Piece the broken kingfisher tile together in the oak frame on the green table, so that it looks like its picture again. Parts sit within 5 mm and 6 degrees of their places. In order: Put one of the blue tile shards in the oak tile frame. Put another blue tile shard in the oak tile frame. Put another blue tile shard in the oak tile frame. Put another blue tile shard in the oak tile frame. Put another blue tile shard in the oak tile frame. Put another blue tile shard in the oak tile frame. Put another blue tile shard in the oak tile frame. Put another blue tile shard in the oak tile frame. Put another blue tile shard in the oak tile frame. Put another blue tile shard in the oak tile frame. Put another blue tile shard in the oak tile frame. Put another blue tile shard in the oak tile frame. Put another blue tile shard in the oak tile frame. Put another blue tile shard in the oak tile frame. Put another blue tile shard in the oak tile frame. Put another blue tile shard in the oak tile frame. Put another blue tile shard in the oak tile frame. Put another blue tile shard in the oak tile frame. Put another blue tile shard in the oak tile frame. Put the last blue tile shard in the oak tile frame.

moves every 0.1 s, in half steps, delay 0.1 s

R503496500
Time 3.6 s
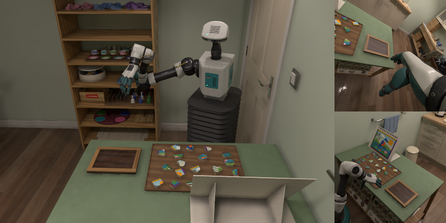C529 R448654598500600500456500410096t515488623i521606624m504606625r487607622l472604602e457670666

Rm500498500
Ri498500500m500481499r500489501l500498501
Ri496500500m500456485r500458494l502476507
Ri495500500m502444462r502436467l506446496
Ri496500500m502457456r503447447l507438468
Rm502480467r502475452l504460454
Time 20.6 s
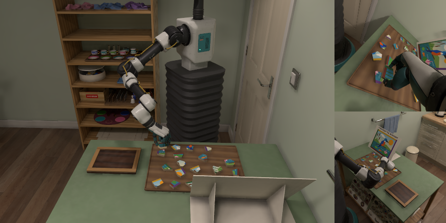C529 R490706533502600499600498491026t514519624i515575625m506544567r490541559l478540554e443628602

R389506504501504501500
R388508503501504501500
R392510505501504501500
R401510505500504500500
R416510504
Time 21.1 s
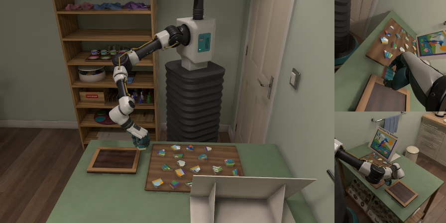C529 R460709534502600500599498487026t514519624i515575625m506544567r490541559l478540554e438615599

R439512505
R460512504
R481506504501502501500
hold
hold
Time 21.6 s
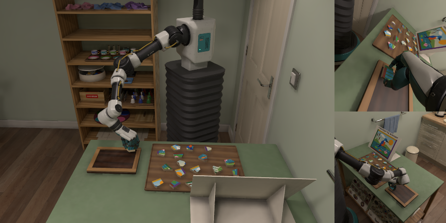C529 R450712534502600500599498486026t514519624i515575625m506544567r490541559l478540554e440619599

hold
hold
hold
R503494500
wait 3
R504500499500502497500t501506500
R503506497500504497500
R504508499
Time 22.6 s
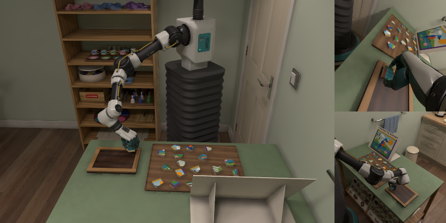C529 R450712534503600500599497485026t514519624i515575625m506544567r490541559l478540554e440619598

R503504500500502500500
R504508502
R503512503
R503512503
R503504500
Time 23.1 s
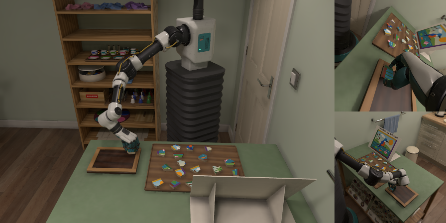C529 R450716534504600500599497484026t514519625i515575625m506544567r490541559l478540554e443625598

hold
R503496503500500500500
R501496504499500490500
R500498506498500483500
R503500506498500486500
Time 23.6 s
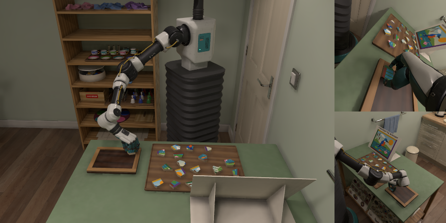C529 R450716534507600500598493484026t514519625i515575625m506544567r490541559l478540554e444626598

R504498504
hold
R503496503500500500500
R504496502
hold
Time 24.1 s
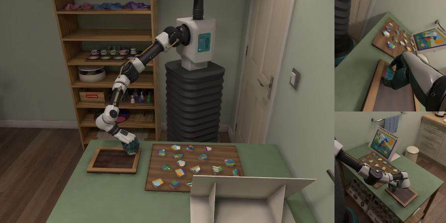C529 R450717534512599499598488484026t514519625i515575625m506544567r490541559l478540554e446628596

Rt501503500i501497500
Rt500501500i500501500
Rt500498500i500502500
Rt500496500i500504500
R503496503t500495500i500505500
Rt500495500i500503500m500500502r500500502l500500501
Rt501498500m500500504r500500503l500499503
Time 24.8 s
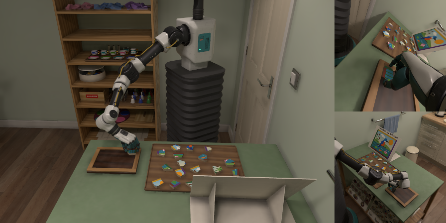C529 R450717534512599499598488484033t514513625i515580625m506544567r490541560l478540554e446628596

Rm500500506r500500503l501499504
Rm500500505r500500503l501499504
hold
Ri500501500m500500502r500500502l500500502
Rr500500502
hold
Rr500499501
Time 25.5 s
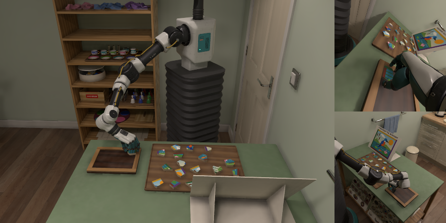C529 R450717534512599499598488484034t515513625i515581625m506543574r490541565l479539559e446628596

R501486501r500499501
R503476503
R503468503
R506466500t500505499i500495500
R517466486497504500500
R535470470494508503500t500500499i500499500
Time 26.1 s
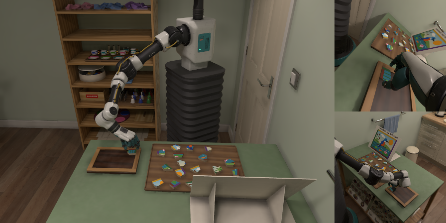C529 R450712534512599499598488484033t515514625i515580625m506543574r490540566l479539559e442623597

R558474451490514504500t500504500i501495500m500500499r500500499l500500499
R573476435487518507500t500499500i500500501m501500500r499500500l501500500
R582480427486520508500t500504500i500495500m500500499r500500499l500500499
R585484424484520509500t499500500i500501500m500500501r500500501l500500501
R585488424484522509500
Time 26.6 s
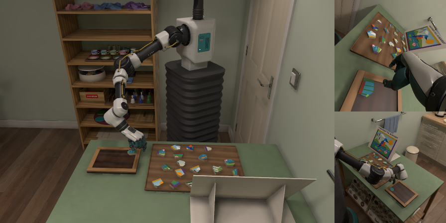C529 R465706519506599489596491472026t515518624i515574626m506543574r490540566l479539559e442622597

R585492424484522509500i500502500
R585496421484522509500
R583500422484520509500
R583504422484520512500
R585508424484522512500t501500500
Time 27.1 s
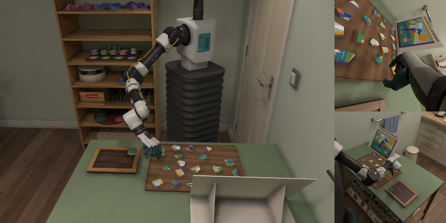C529 R484706499496597476590494456027t514518624i515576625m506543575r490540567l478539560e459641595

R585512424485522514500
R585514424487520512500
R578516431490518512500
R567518443491516511500
R551518461493512510500
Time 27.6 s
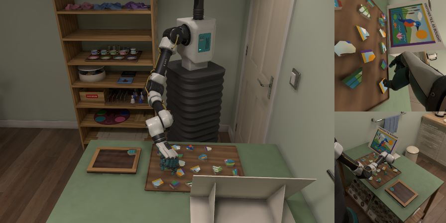C529 R501709481483594469582496443027t515518624i515576625m506543575r490540567l478539560e483651586

R536516474494508508500
R517510489
hold
hold
hold
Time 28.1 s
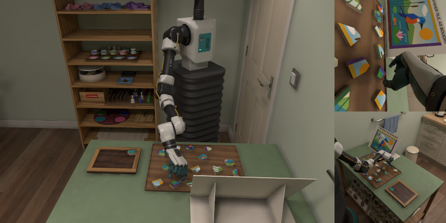C529 R509712474476591467579498438027t515518624i515576625m506543575r490540567l478539560e496651581

hold
hold
hold
R500498503
hold
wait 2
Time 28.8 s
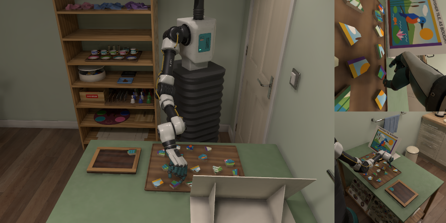C529 R508712474476591467579498439027t515518624i515576625m506543575r490540567l478539560e496651581

R500510503
R498524504
R501528504
R501520504
R503512503
R501506504
